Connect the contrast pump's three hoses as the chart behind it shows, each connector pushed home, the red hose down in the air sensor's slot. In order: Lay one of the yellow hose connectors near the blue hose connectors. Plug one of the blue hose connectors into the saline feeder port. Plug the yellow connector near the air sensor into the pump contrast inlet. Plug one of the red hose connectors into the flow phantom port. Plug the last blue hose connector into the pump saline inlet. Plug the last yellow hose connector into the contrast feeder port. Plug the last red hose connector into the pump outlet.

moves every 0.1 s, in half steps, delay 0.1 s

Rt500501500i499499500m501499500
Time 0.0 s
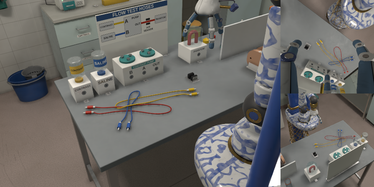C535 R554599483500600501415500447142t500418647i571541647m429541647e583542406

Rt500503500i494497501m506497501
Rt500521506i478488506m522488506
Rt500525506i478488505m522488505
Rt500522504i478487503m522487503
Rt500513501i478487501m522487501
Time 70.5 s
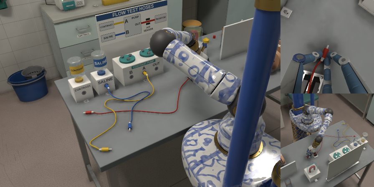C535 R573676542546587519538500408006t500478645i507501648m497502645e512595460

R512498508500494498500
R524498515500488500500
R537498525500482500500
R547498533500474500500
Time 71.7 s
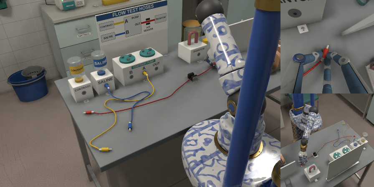C535 R594675568511587548598498480005t500478645i506501648m498502645e561574475

R493476526502430504500
R468468499502438504500
R456466487502448502500
R460474489500456502500
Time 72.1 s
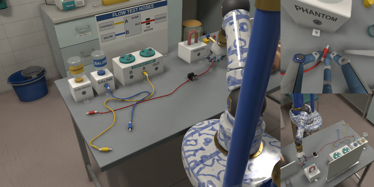C535 R589670570489587549597499524005t500478645i506501648m498502645e577571473

R468484501498472502500
R478492513500486502500
R486498512500494502500t500527485i462481462m532481467
Rt500522489i467484471m527484475
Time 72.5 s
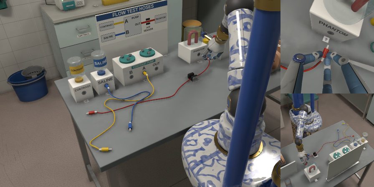C535 R584668571482587546593499537005t500478645i507501648m498502645e578571474

R500500500t500520490i468484473m526485477
hold
R500500502t500521490
R496500508500496500500
R490500516502492500500
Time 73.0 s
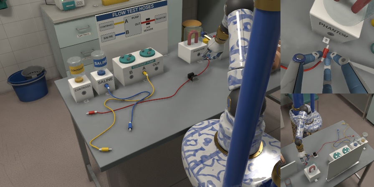C535 R584668571482587546593500537005t500478645i507501648m497502645e579572474

R487500522502488502500
R485498526502486502500
R485500524502490502500
R487500522
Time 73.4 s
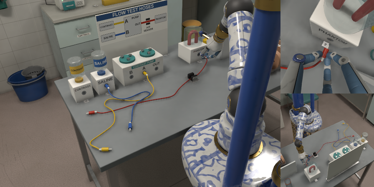C535 R581668576477586545589500545006t500478645i507501648m497502645e580576477

R492500518502498500500
R494498514
R494498512
R494500512t500523488i466483470m528484474
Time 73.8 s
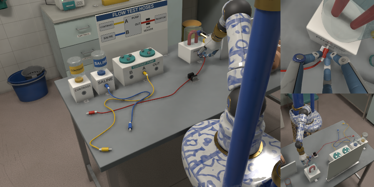C535 R579668579476586546588500547005t500478645i507501648m497502645e579578479

R494500514t500526486i464482465m531482470
R494500514t500528483i461480460m533481465
R494500516t500530482i460480458m535480463
R492500518
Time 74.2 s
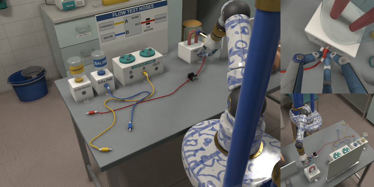C535 R578667580476586545588500547005t500478645i506501647m497502645e579580480

R492502518
R489504520
R492502518
R492500518
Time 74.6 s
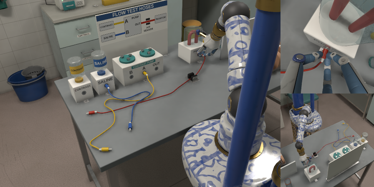C535 R578667581476586545588500547005t500478645i506501647m497502645e578581481

R492500514
R494502510m535480463
R496502504
R498500500
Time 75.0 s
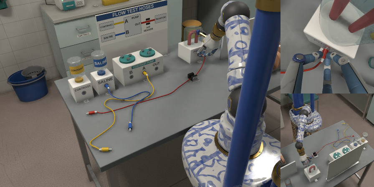C535 R578667581476586545588500547005t500478645i506501647m497502645e579580480

R498500500
hold
R496500502
hold
hold
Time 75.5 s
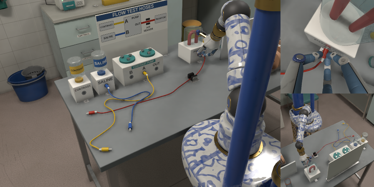C535 R578668581476586546588500547005t500479645i506501648m497502645e579579480

R496500504
R494500506
R490502510
R488504514
R488504518
R487504520
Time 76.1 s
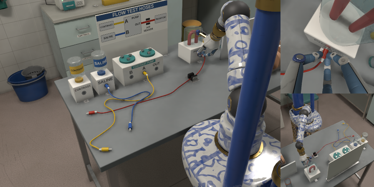C535 R578668581476586545588500547004t500479645i506501647m497502645e578580480

R490504516
R492500514
hold
R492498514
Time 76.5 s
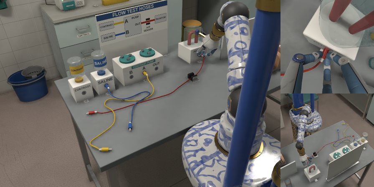C535 R578668582476586545588500547005t500478645i505501647m496502645e578581481

hold
R492496514
R492498510
R494500506
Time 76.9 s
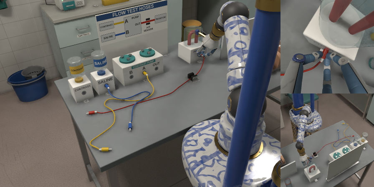C535 R578667582476586545588500547005t500478645i505501647m496502646e578581481

R498500500
R500500494
R500500494
hold
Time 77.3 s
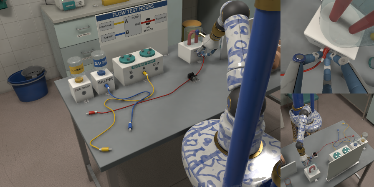C535 R578668581476586546588500547005t500479645i505501648m497502646e578579480

hold
Rt500493499i491497493m503498497
Rt500483499i501503499m496502501
Rt500484498i501503499m497502501
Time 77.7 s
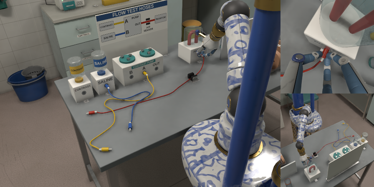C535 R578668581476586546589500546008t500475644i506501647m495502646e578579480

Rt500486500
Rt500499502
Rt500504503
hold
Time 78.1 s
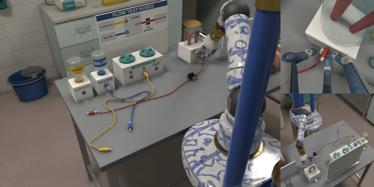C535 R578668581476586546588500547020t500463645i508504647m493504647e578579480

Rt500503501
hold
hold
R504486490
R507470478500498500500
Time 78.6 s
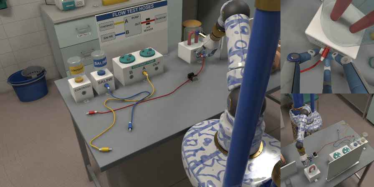C535 R578667580476586546588500547018t500466646i508504647m493504647e578578479

R501460462500490500500
R487460450498480500500
R464472439498468500500
R444488432498456500500
